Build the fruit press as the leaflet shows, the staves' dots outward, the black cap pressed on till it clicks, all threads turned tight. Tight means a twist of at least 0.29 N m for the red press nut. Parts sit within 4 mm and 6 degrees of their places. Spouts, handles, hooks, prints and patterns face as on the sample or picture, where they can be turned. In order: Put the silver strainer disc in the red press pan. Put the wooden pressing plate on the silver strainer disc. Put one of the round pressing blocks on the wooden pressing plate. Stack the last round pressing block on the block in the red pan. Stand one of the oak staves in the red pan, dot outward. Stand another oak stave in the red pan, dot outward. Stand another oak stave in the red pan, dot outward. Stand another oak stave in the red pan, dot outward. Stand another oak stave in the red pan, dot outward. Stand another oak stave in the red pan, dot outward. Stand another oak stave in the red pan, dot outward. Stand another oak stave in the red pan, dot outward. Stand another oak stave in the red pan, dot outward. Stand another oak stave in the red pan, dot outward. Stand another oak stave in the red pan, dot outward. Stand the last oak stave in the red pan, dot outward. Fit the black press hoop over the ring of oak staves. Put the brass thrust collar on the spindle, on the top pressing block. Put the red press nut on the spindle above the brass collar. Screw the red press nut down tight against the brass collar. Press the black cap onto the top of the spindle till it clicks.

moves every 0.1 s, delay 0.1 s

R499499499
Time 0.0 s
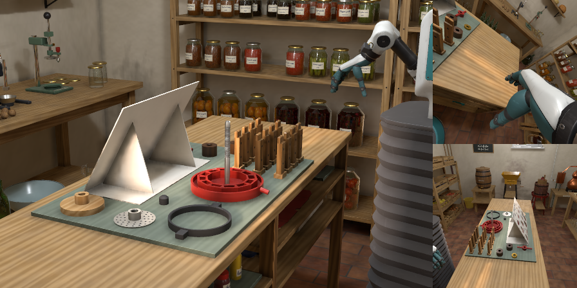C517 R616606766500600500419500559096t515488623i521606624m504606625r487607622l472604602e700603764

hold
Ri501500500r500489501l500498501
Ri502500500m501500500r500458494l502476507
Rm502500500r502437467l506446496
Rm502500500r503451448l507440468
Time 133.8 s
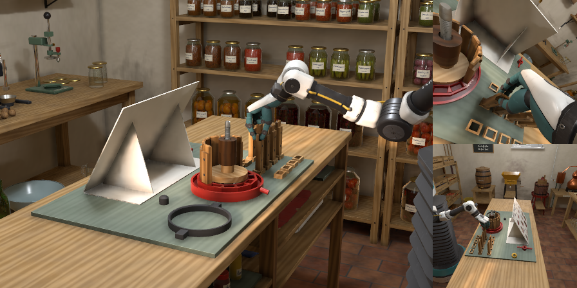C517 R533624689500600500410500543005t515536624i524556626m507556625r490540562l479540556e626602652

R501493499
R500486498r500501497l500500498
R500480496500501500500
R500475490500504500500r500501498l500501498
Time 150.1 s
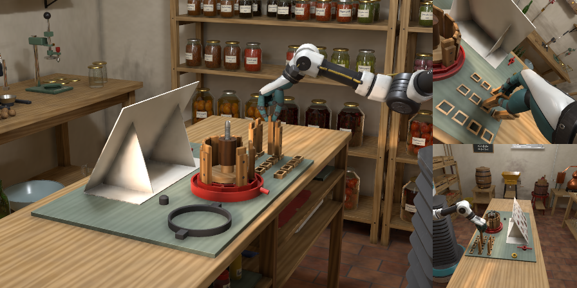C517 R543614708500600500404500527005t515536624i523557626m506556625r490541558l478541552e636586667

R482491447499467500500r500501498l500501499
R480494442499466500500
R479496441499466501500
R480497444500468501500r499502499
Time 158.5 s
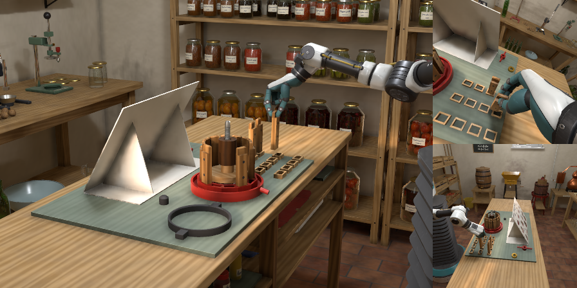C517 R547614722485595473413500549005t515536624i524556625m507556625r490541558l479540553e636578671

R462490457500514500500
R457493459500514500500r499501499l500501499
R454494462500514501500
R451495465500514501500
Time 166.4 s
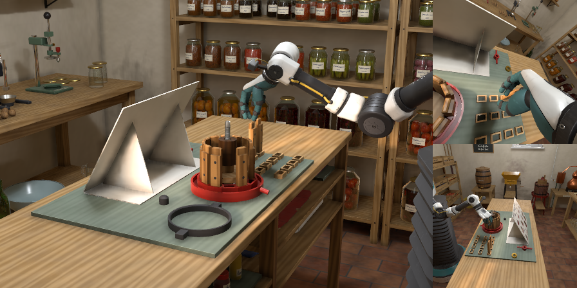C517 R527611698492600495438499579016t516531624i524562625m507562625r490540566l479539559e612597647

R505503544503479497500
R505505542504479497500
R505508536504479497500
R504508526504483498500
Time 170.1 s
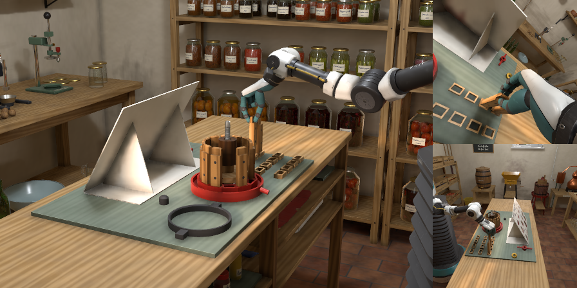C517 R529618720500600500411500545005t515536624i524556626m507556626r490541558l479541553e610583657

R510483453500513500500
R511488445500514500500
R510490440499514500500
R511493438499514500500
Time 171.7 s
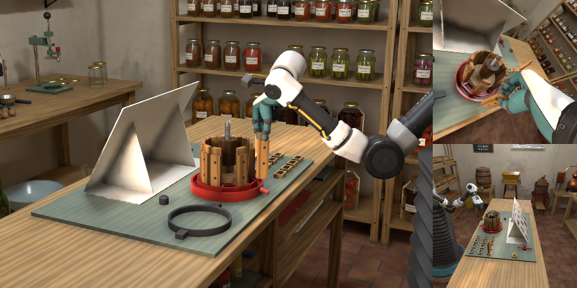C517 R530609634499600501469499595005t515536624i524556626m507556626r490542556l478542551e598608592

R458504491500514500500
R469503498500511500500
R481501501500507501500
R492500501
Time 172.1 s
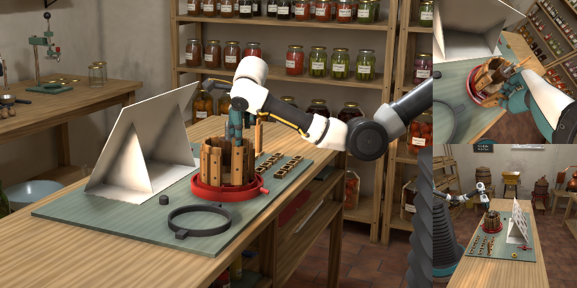C517 R513611629500600501489499599005t515536624i524556626m507556626r490542556l478542551e587596589

R498498500500501501500
hold
hold
hold
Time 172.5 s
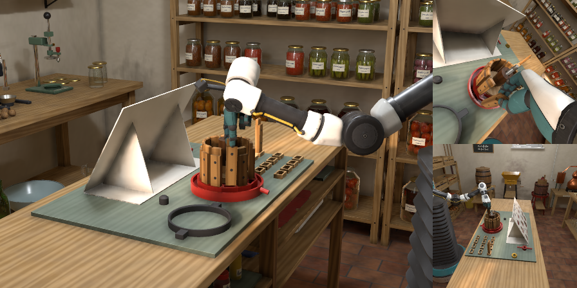C517 R511611630500600501493499600005t515536624i524556626m507556626r490542556l478542551e585594590

hold
hold
R501499500
hold
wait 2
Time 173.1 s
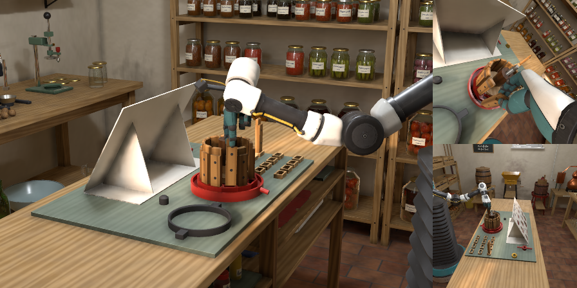C517 R510611630500600501492499600005t515536624i524556626m507556626r490542556l478542551e586594590

R501498501
R500498504500500499500
R499498510
R498498514500501499500t500509498r499501500
R499501514500501499500
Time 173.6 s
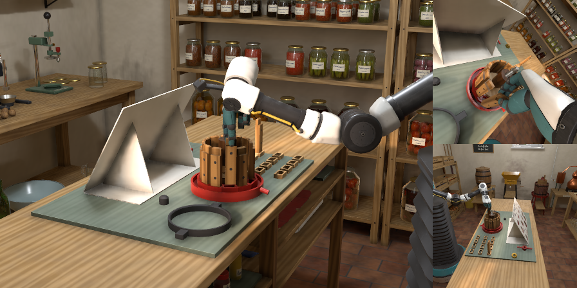C517 R510611633501600501493499600005t515536624i524556626m507556626r490542556l478542551e585593592

R499505511500501499500
R500510505
R500512501501500500500
R501513499
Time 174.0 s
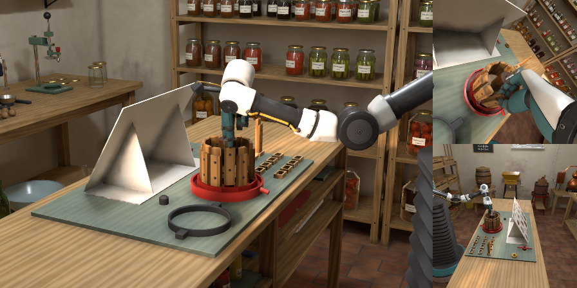C517 R509615637502600501494500600005t514536625i524555625m507556626r490543556l478542551e584592595

R501513499
R501510500
R501506500
R501501500
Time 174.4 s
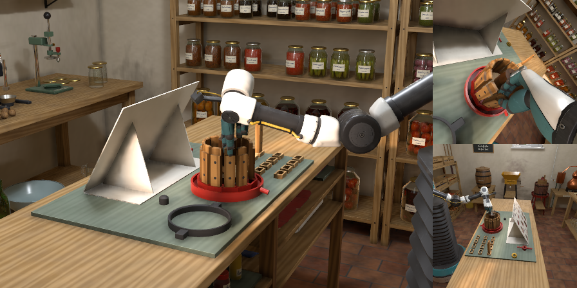C517 R509620637502600501494499600005t514536625i524555625m507556626r490543556l478542551e586594595

hold
hold
Rt501507498i499497499m499496498
R501497499t500502499i500499499m500499499
R501494499t500499500i500501500m500501500
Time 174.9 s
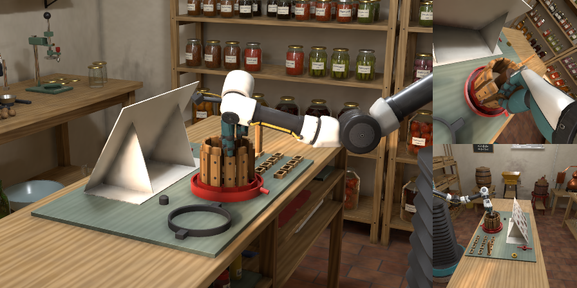C517 R509620638502600501494499600006t514536625i524556626m506556626r490543556l478542551e586594595

R502490499t500497500i500503500m500503500
R504483499501499500500t500495500i500505500m500505500
R508476501501497500500i500506500m500505500r500499502l500499504
R517472509502494500500t501498500i500504500r500498506l500499503
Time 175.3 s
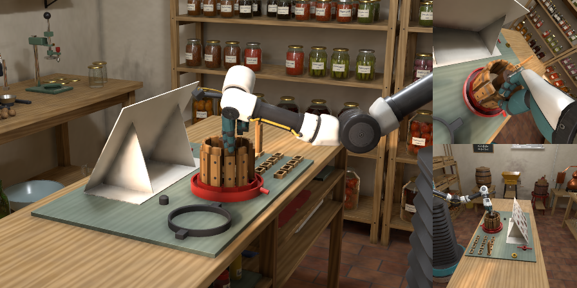C517 R510616638502600502493498600014t514531625i524560625m506560626r490543556l478542551e585594595

R527474519503491500500t501500500r500500505l501498506
R531482531503488499500r500500502l501499503
R529489542502486497500t500501500r500500502l500500503
R522495550501485495500r500500502l500500502
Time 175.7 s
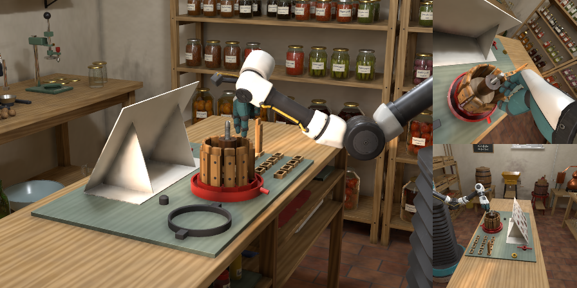C517 R520608647502600505479495598017t515531625i524563625m506563626r490542562l478540557e590600600

R516499553500485495500r500500502
R512501555500485495500r500500502l501500501
R510501555501485495500l501500501
R509501554502485495500
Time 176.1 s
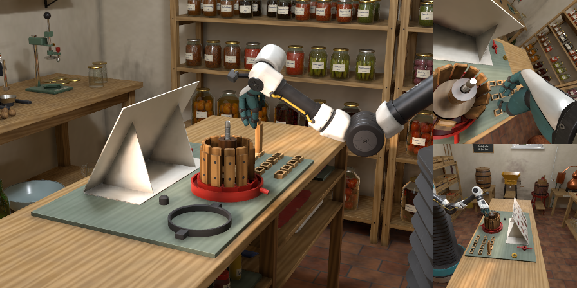C517 R526608669508599507459497591017t515531625i524563625m506563626r490541564l479540559e596602618

R509502554502485495500r500499501
R510503556502485496500
R510503556502485496500r500499501
R510503555503485496500
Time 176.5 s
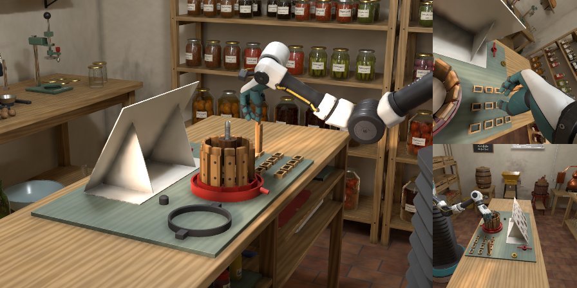C517 R529610692513599511441499580017t515531625i524563625m506563626r490541566l479539559e602599635

R509502555504484496500
R509503554504484497500
R508504554504483497500
R508506552504482497500
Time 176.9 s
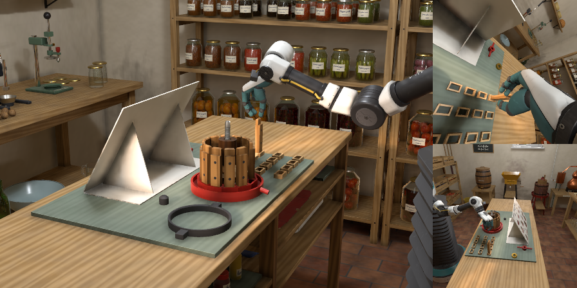C517 R533612715516597518424500565017t515531625i524563625m506563626r490540566l479539559e607592648

R508508547504482497500
R506508535504486498500
R504507522504490499500
R502503508502494500500
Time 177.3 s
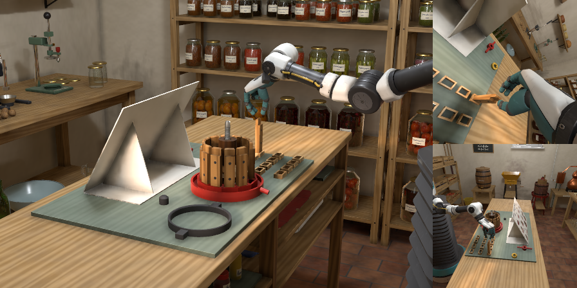C517 R535616733515595526412501548017t515531625i524563625m506563626r490540566l479539559e606582655

R501500501
hold
hold
hold
hold
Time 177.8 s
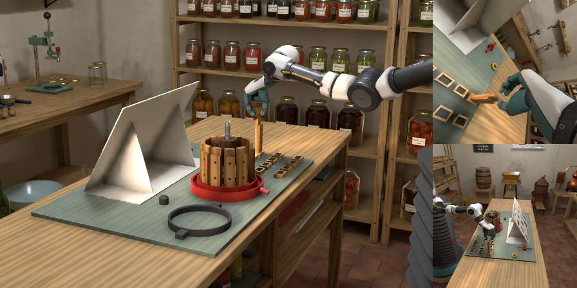C517 R535617734514595527410500544017t515531625i524563625m506563626r490540566l479539559e606581655

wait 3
R502497498
R502498498
R502502498
R502506498501499500500
R502512498
R501515498t500506500i500495500m500494500
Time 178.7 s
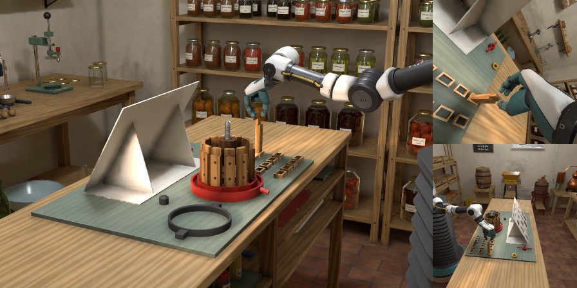C517 R535618734514595528410500544017t515531625i524563625m506563626r490540566l479539559e606582655

R501514498500499500500
R501509498t500506500i500495500m500494500
Rt500505500i500494500m500494499
R502500498t500502499i500499500m500498499
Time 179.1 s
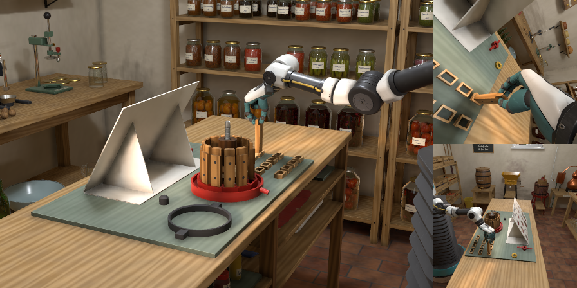C517 R535624734513595528410500543007t515536625i524558626m507557626r490540566l479539559e606583654

Rt501507498i499498499m499497498r500500499
Rt502511496i499497498m499496497r500500497l500500497
Ri499496498
R501496498i499495498m500494498r500500497
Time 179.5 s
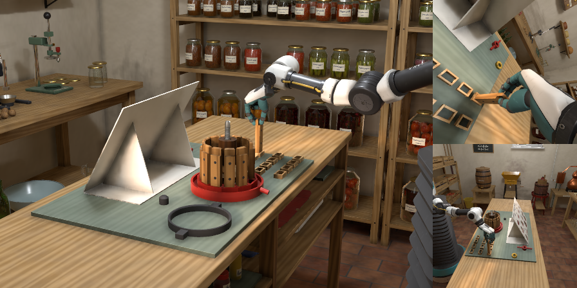C517 R535624734513595528410500543006t515537625i524557626m506557626r490540565l479540558e607583654

R501494498t501509497r500500497l501501498
R501489498l501501498
R502483497t501510497m500495498r500500497l501501498
R502478492l500500498
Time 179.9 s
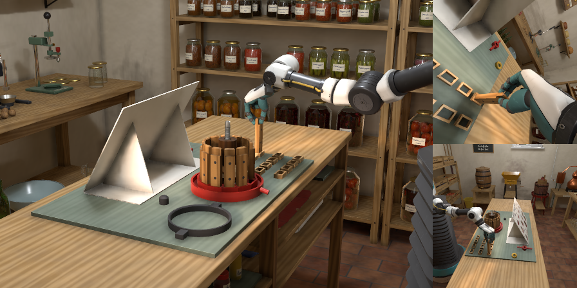C517 R535623734514595528410500543005t515537624i524557625m506556626r490540561l479540555e607583654

R503477484r500501497l500500498
R504478473500499501500
R505481461r500501498l500501498
R505486450500498500500
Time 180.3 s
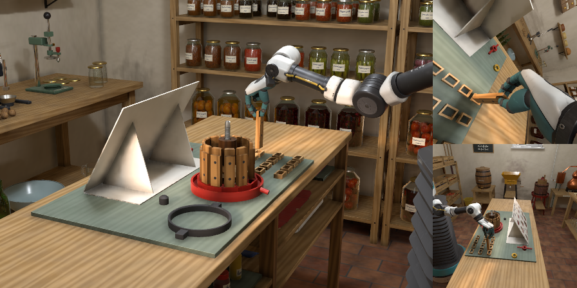C517 R535615729513595529409499542005t515537624i524557625m507556626r490541558l479541553e611587656

R505491444
R505494441r500501499
R505495441
R504495441
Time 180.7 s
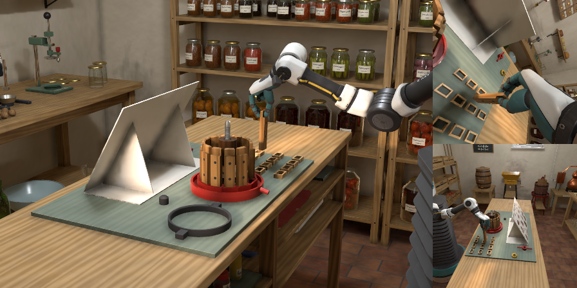C517 R537612708512595529409499541005t515537624i524557625m507556626r490541557l478541551e620596654

R504496441
R504496440
R503495441
R501495441500501500500
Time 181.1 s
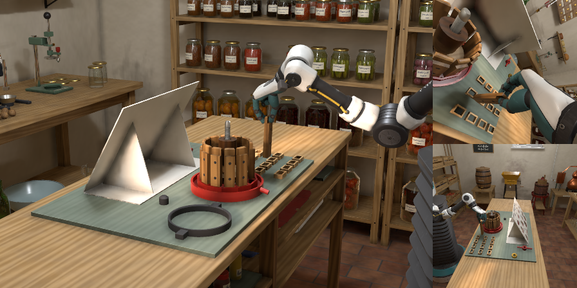C517 R539611685512595529409499541005t515537624i524557625m507556626r490542556l478541551e621606645

R499496441
R496498442
R490499444499501500500
R485501449
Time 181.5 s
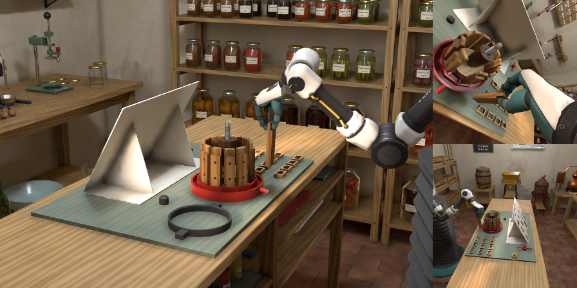C517 R539610663512595529409499541005t515537624i524557625m507556626r490542556l478541551e614614624

R481503457500501500500
R483503468
R486502479500501500500
R492500489
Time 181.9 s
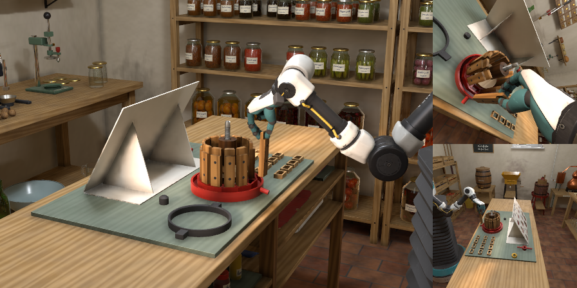C517 R532611645512595529409499543005t515537624i524557625m507556626r490542556l478541551e606614603

hold
hold
hold
hold
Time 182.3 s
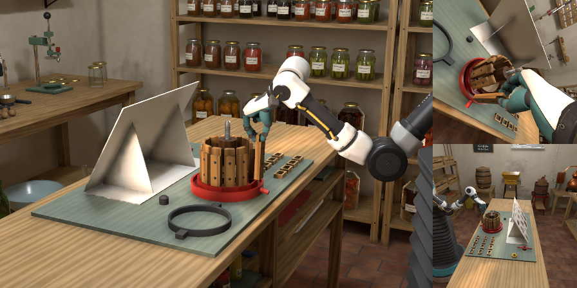C517 R530612643512595528410499543005t515537624i524557625m507556626r490542556l478541551e605613600

hold
R500499500
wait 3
R499498500
R496498501501499500500
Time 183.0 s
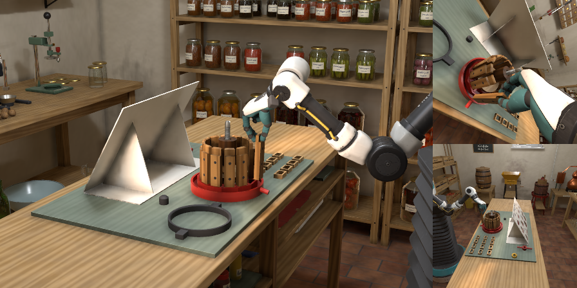C517 R529612643512595528410499543005t515537624i524557625m507556626r490542556l478541551e605613601

R491498503502499499500
R487498505502498499500
R488501505
R491505504501499500500
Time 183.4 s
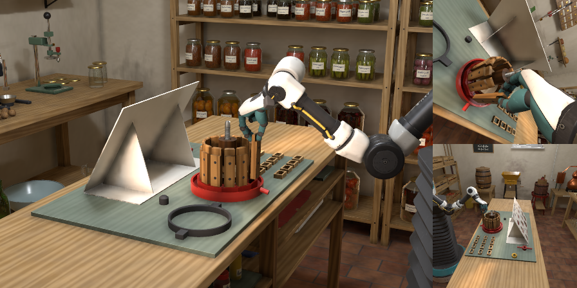C517 R526612645513594530409499542005t515537624i524557625m507556626r490542556l478541551e602612602

R496509501
R499512500
R501514499
R500513499
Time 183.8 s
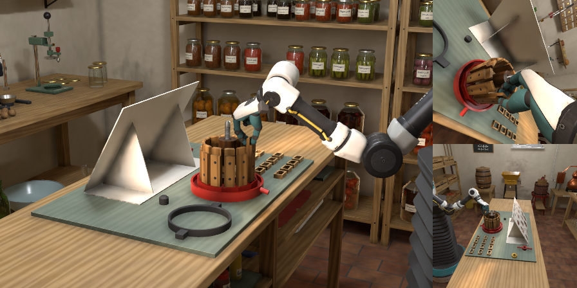C517 R523616646513594531409499541005t515537624i524557625m507556626r490542556l478541551e603612603

R500509499
R500505500
R500501499
hold
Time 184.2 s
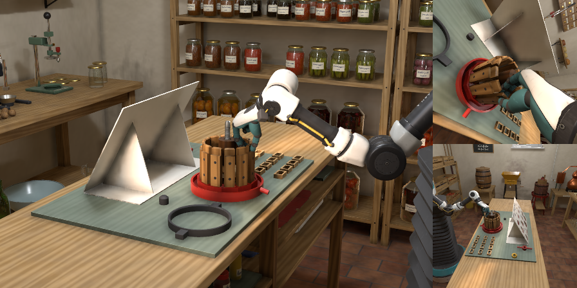C517 R523620646513594531409499541005t515537624i524557625m507556626r490542556l478541551e605613602

hold
Rt500505499i500498500m499497499
R501498499t500501500i500499500m500499500
R501496499t500498500i500502500m500502500
R501493499t500496500i500504500m500504500
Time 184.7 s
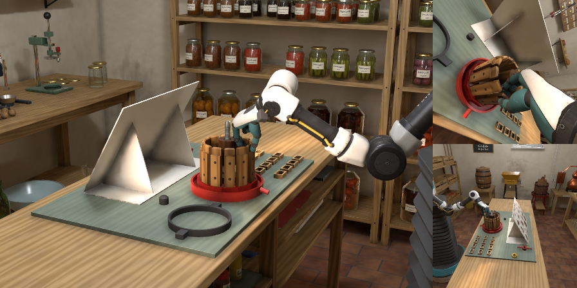C517 R523620646513594531409499541007t515536625i524557626m507557626r490542556l478541551e605613602

R501486499500499500500t500495499i500506499m500507499r500499502l500499501
R501481497500496500500t500498500i500503500m500504500l500499504
R501477491498491501500t500488500i500513500m500513500r500499506l500499503
R500478484496484502500t500482500i500518500m500518500r500499504l501499505
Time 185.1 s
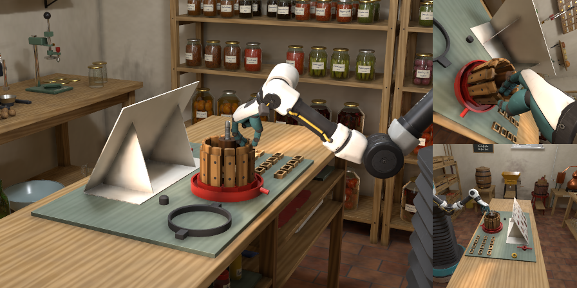C517 R523615646512594531407499538017t515531625i524563625m507563626r490541558l478540554e603612603

R499480475494478503500l501499504
R499484468493474503500r500500502l501499504
R498488464492473503500r500500502l500500502
R498491464493475502500r500500502
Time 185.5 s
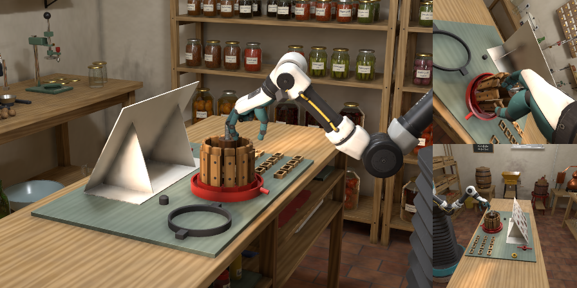C517 R522609636499597525400497508051t515514624i524580625m507580626r490540563l479539558e603612603

R498493470494480501500r500500502l500500501
R499495479496486500500r500500502
R500496489497493500500
hold
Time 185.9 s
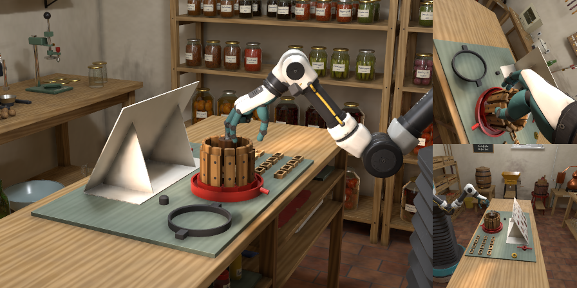C517 R520607625493598517401496483052t515513624i524580625m507580626r490540565l479539560e603612603

hold
hold
hold
B503501505
B511503519
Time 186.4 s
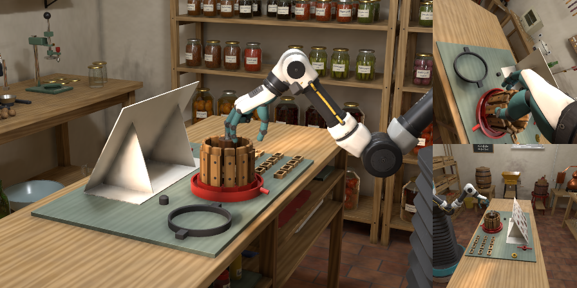C517 R520607625493598516402496483052t515513624i524580625m507580626r490540566l479539560e602612603

B521506537
B529509550
B531510553
B526508544
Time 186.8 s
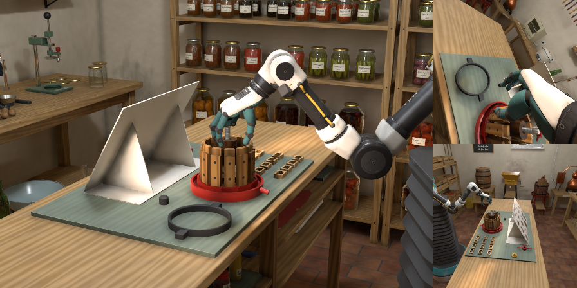C517 R508606611491598515404495474052t515513624i524580625m507580626r490540566l479539560e590611597

B517505528
hold
R509495503
hold
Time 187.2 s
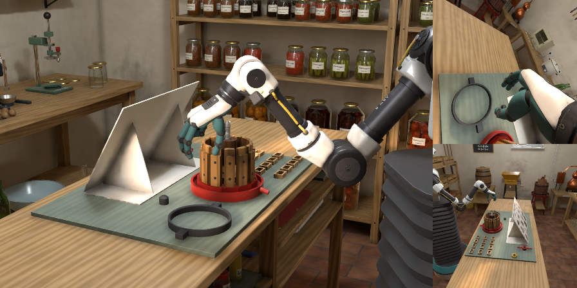C517 R492607595490598515406496465052t515513624i524580625m507580626r490540566l479539560e578612590

hold
hold
hold
hold
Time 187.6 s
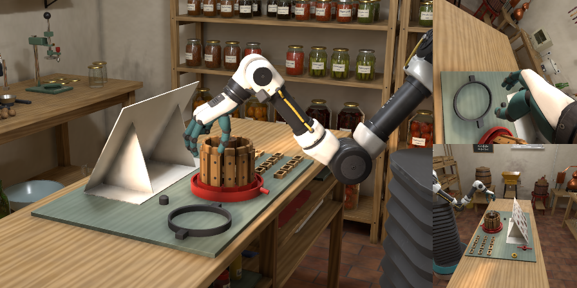C517 R495607597490598515406496466052t515513624i524580625m507580626r490540566l479539560e579612590

hold
hold
hold
hold
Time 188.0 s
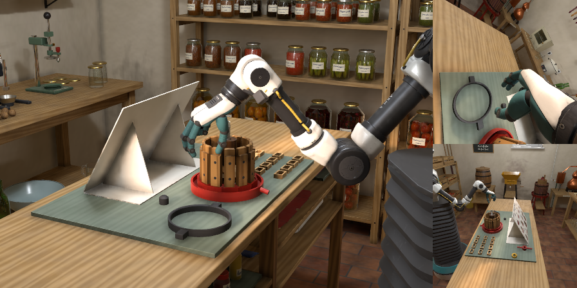C517 R494607596490598515406496466052t515513624i524580625m507580626r490540566l479539560e579612590

R498504494499496499500
R494512489498491499500
R489524481497482498500
R484534474496475496500
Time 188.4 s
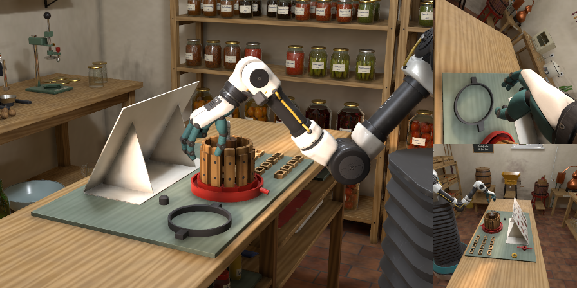C517 R493609594490599513408496461052t515513624i524580625m507580626r490540566l479539560e579612591

R481540469496470495500
R480543468496469495500
R482542471496470495500
R484538475497472494500
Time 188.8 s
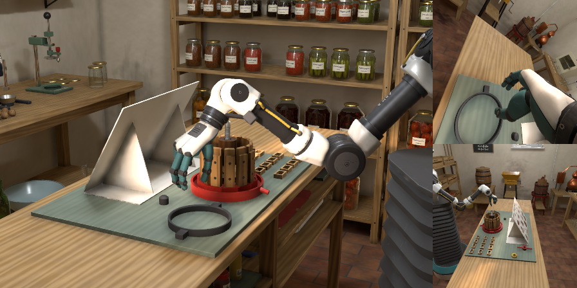C517 R486625583494600505429499430052t515513624i524580625m507580626r490540566l479539560e575609592

R489528482498478496500
R494519488498484497500
R498509493499491499500
R500502497
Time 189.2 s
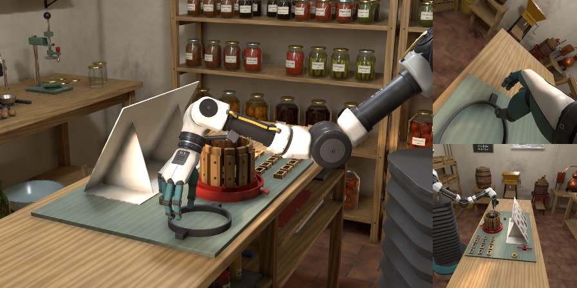C517 R481638576500600500455500411052t515513624i524580625m507580626r490540566l479539560e567600591

hold
hold
R501503500
R501509500
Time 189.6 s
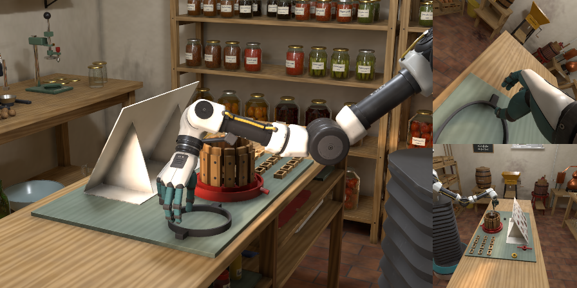C517 R480639575500600500457500409052t515513624i524580625m507580626r490540566l479539560e566599591

R501516500
R501521499
R501522499
R501519499t500506500i500494500m500493499
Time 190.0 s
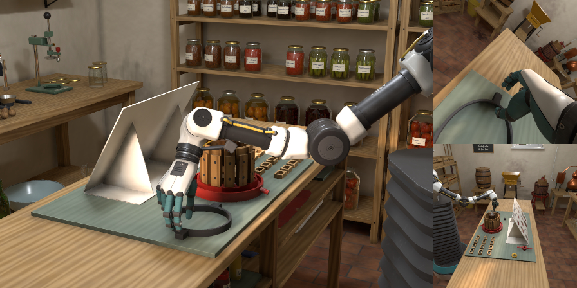C517 R480645575500600500457500410052t515513624i524580625m507580626r490540566l479539560e566600591

R501512499t500512500i500488500m500487499
R501506499t500512500i500488500m500488500
R501502499t500507500m500497500
Rt501508498i499498499m499497498r500500499l500500499
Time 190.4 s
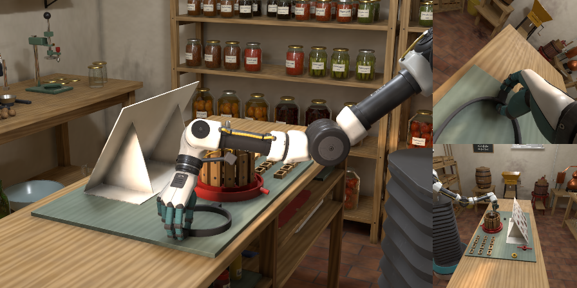C517 R480651575500600500457500410032t515523624i524570625m507570625r490540566l479539560e566600591

Rt503524492i498490497m499489495r500500497l500500497
Rt505538483i497482494m499482492l501500497
Rt505539482i498480494m499481492r500500497
R501496499499501500500t505540481i498477492m499478491r500500497l501501498
